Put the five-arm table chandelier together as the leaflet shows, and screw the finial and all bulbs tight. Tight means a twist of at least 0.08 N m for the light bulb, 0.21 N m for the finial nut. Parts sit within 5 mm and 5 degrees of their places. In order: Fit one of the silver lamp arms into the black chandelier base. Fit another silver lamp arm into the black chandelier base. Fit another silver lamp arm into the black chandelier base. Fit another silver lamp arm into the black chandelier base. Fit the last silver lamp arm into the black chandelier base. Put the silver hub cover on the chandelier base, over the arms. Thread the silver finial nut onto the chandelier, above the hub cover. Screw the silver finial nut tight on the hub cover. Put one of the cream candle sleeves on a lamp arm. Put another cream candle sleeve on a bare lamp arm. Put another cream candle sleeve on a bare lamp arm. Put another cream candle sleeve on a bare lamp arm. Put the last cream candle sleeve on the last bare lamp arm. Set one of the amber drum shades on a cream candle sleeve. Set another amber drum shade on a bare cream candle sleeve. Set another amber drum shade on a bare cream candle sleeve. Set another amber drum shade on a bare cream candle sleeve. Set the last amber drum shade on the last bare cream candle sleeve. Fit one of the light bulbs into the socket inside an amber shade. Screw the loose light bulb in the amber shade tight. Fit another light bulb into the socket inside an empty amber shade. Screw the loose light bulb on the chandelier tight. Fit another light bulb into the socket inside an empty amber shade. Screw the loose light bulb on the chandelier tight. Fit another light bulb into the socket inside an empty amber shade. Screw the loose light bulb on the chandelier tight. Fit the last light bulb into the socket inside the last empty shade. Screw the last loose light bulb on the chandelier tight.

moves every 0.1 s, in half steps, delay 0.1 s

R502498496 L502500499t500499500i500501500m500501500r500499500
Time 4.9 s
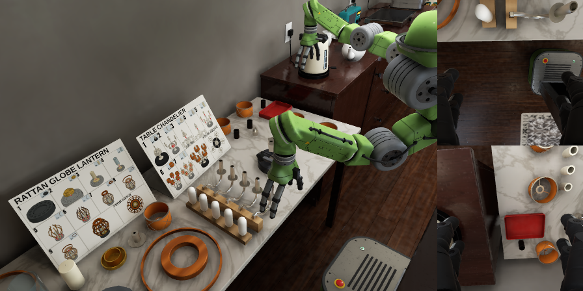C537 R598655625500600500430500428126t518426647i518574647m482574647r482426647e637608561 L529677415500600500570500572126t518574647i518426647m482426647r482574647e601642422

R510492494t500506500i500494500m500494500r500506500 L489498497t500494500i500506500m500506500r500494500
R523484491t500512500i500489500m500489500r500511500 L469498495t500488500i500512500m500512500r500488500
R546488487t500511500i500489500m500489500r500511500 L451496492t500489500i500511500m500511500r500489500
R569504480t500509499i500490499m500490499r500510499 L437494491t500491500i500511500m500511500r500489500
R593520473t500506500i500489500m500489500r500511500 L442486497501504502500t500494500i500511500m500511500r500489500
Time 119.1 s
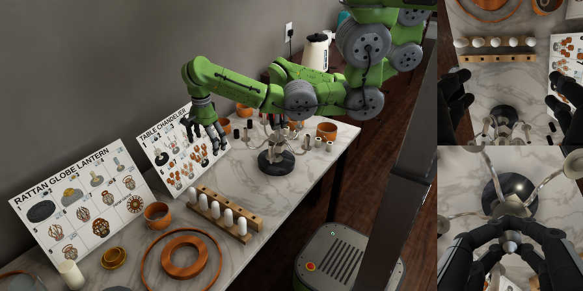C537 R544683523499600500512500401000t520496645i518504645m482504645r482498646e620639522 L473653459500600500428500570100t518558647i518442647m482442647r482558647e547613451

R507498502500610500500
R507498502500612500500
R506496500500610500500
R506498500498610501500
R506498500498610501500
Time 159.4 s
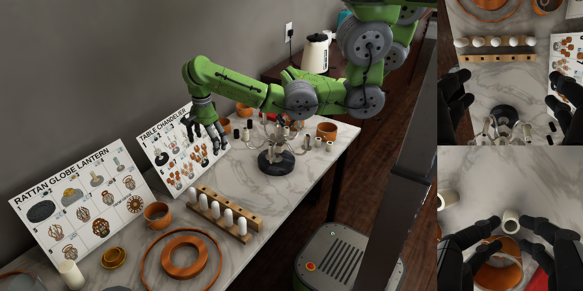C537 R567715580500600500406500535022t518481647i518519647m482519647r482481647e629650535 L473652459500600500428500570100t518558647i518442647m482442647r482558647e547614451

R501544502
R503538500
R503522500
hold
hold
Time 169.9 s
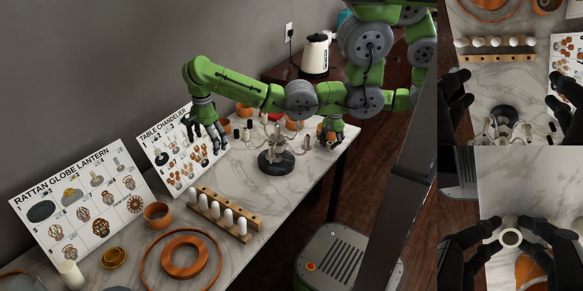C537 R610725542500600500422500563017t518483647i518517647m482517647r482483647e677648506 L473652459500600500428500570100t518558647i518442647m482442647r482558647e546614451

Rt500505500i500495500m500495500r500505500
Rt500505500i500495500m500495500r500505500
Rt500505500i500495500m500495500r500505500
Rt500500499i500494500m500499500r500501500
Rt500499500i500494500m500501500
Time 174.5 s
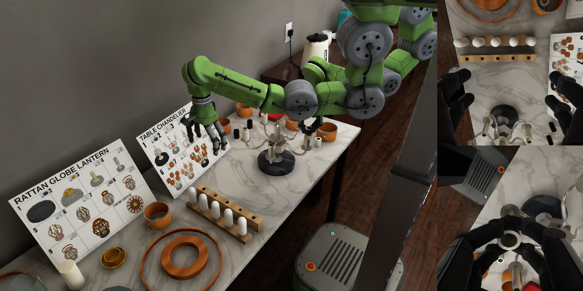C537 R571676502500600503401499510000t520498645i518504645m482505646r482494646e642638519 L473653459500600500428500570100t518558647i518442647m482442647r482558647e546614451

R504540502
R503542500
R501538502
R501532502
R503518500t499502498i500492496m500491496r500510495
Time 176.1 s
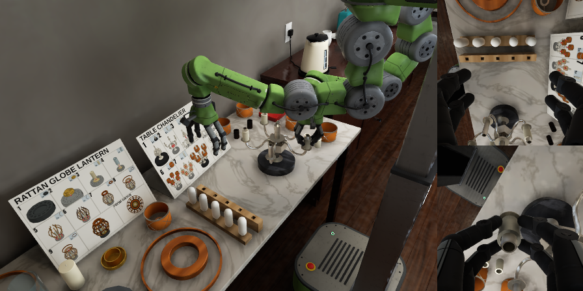C537 R571688502500600503401499511019t519483647i518518647m482517647r482482647e644642520 L473653459500600500428500570100t518558647i518442647m482442647r482558647e546614451

R502458499500532500500
R503452500500538500500
R509458511498528501500
R517472525500514500500
R530488546500512500500
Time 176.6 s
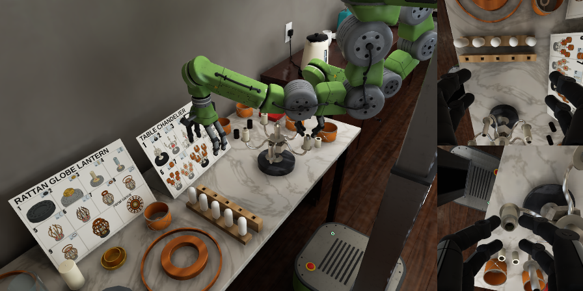C537 R571677504499600503407498537022t519481647i518519647m482519647r482481647e643639519 L473653459500600500428500570100t518558647i518442647m482442647r482558647e546614451

R541504565500514500500
R550516584500516500500
R556524594500518500500
R559534597500520500500e562504488
R558542596500520500500
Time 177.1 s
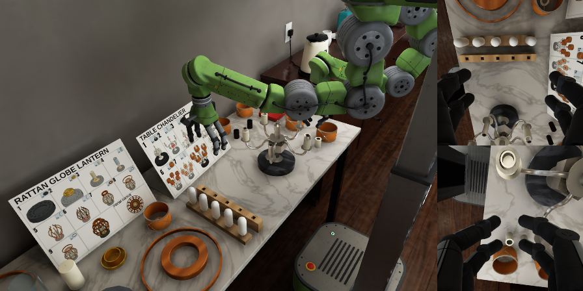C537 R583680524499600501413499550022t519481647i518519647m482519647r482481647e656640521 L473652460500600500428500570100t518558647i518442647m482442647r482558647e546614451

R555552593500518500500
R550564587500516500500
R543580576502514499500
R536592562502512499500
R527592543503508500500
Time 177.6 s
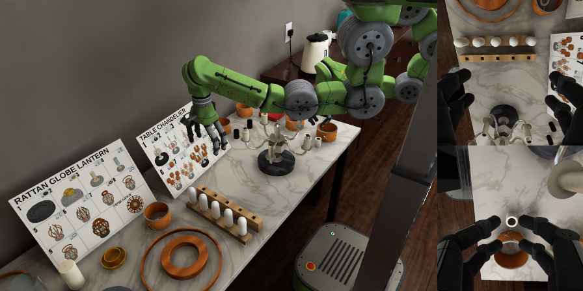C537 R596697546500600500422500563022t519481647i518519647m482519647r482481647e665643513 L473652459500600500428500570100t518558647i518442647m482442647r482558647e546614451

R517584525503506500500
R509568511
R504548505501500502500
R501524502
hold
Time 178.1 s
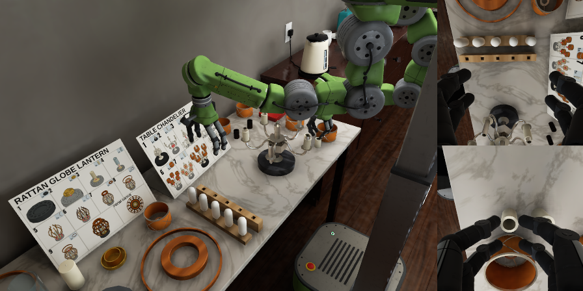C537 R599715551501600500424500565022t519481647i518519647m482519647r482481647e664647511 L473652460500600500428500570100t518558647i518442647m482442647r482558647e546614451

hold
R503500500
R503504500
R502518499
R503534497
R503542497
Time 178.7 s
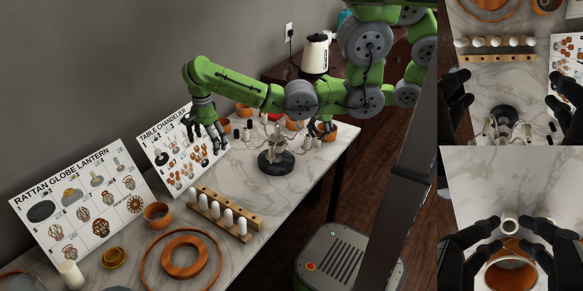C537 R599717551500600500424500565022t519481647i518519647m482519647r482481647e664648511 L473652459500600500428500570100t518558647i518442647m482442647r482558647e546614451

R504538499
R503522500
hold
hold
Rt500503500i500497500m500497500r500503500
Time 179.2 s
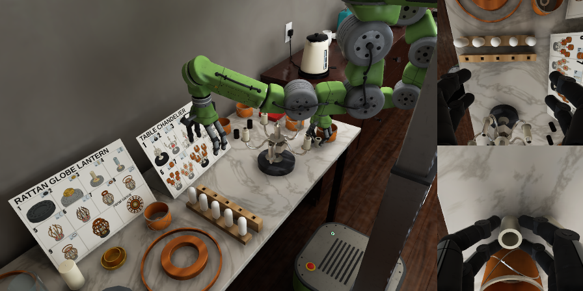C537 R599725551500600500424500565022t519481647i518519647m482519647r482481647e664649511 L473652460500600500428500570100t518558647i518442647m482442647r482558647e546614451

Rt500505500i500495500m500495500r500506500
Rt500505500i500495500m500495500
Rt500505500i500495500m500495500r500506500
Rt500505500i500495500m500495500r500506500
Rt500505500i500495500m500495500r500506500
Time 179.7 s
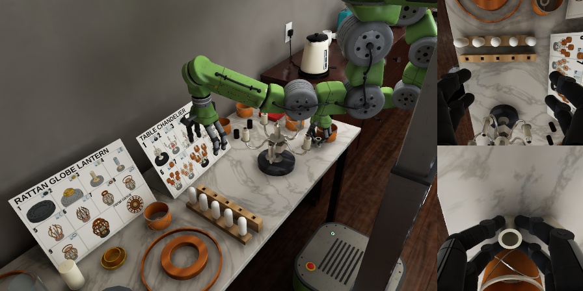C537 R599725551500600500424500565009t519487647i518513647m482513647r482488647e664649511 L473653460500600500428500570100t518558647i518442647m482442647r482558647e546614451

Rt500505500i500494500m500495500r500506500
Rt500502499i500496498m500497498r500504498
Rt500505497i500491495m500492496r500509495
Rt500509495i500486492m500486493r500515492
Rt500510495i500485492m500485493r500516492
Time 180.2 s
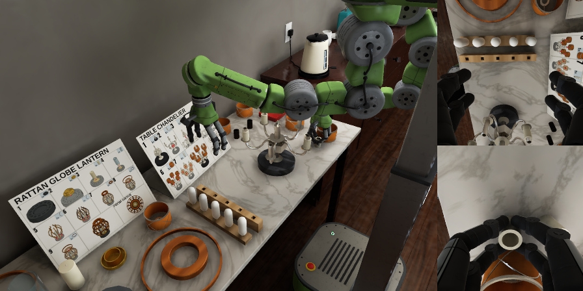C537 R599725551500600500424500565000t519492646i518508646m482508645r482493646e664649511 L473652459500600500428500570100t518558647i518442647m482442647r482558647e546614451

hold
Ri500486494
Rt499507497
hold
R500496500
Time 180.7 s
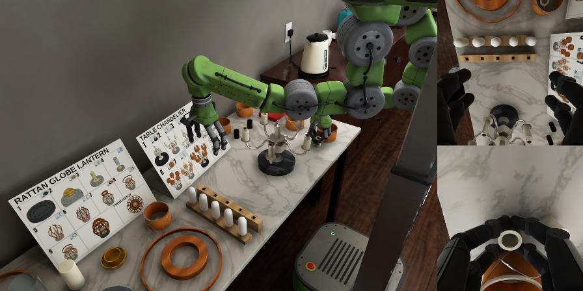C537 R599725551500600500424500565000t519494645i518507645m482507645r482494646e664649511 L473652459500600500428500570100t518558647i518442647m482442647r482558647e546614451

R500480500
R503458500
R504432499
R502410499
R500390497
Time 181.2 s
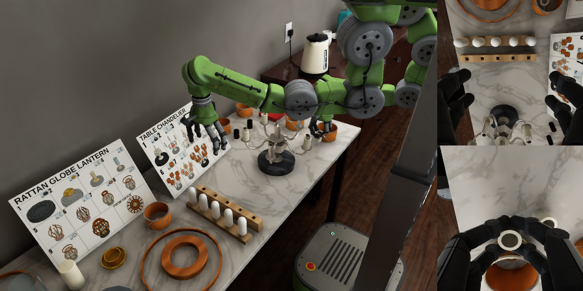C537 R599714551500600501424499565000t519494645i518507645m482507645r482494646e665647511 L473652460500600500428500570100t518558647i518442647m482442647r482558647e546614451

R495380494499498498500
R479388479499494498500
R457404460499488498500
R436424439499482498500
R418442425499480498500
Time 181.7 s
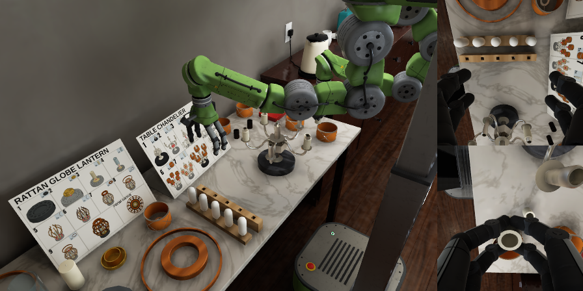C537 R592686545499600501420499560000t519494645i518507645m482507645r482494646e662642514 L473652459500600500428500570100t518558647i518442647m482442647r482558647e546614451

R412456418500478500500
R409462415500476500500
R408464413500474500500
R409462415498474501500
R411462413498476501500
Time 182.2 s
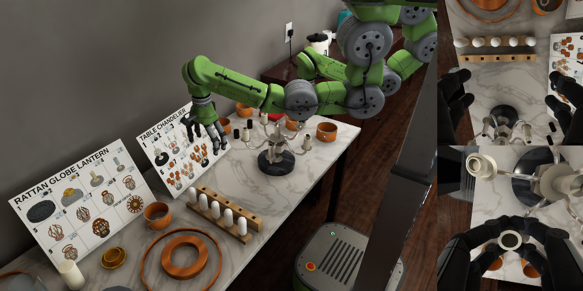C537 R568675523501600502409500542000t519494645i518507645m482507645r482494646e643638521 L473653460500600500428500570100t518558647i518442647m482442647r482558647e546614451

R411464413498476501500
R409462415498474501500
R410462416498474501500
R417466421498478501500
R428470430498480501500
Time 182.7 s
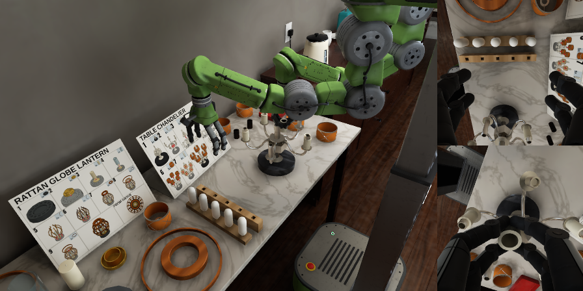C537 R544665501501600503402500521000t519494645i518507645m482507645r482494646e617630515 L473653459500600500428500570100t518558647i518442647m482442647r482558647e547614451

R444486445498484501500
R461502462498488501500
R483522480
R498532494
R503524500
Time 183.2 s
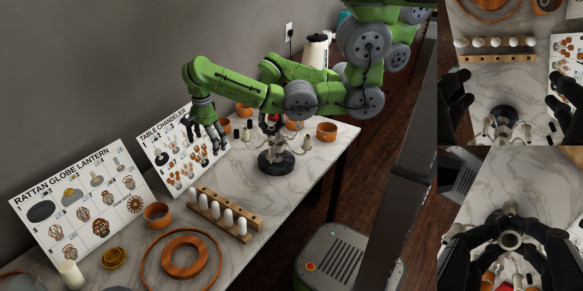C537 R532666490502600502401501510000t519494645i518507645m482507645r482494646e603626508 L473653459500600500428500570100t518558647i518442647m482442647r482558647e547614451

Re514468504
R503500500
Re514462504
hold
hold
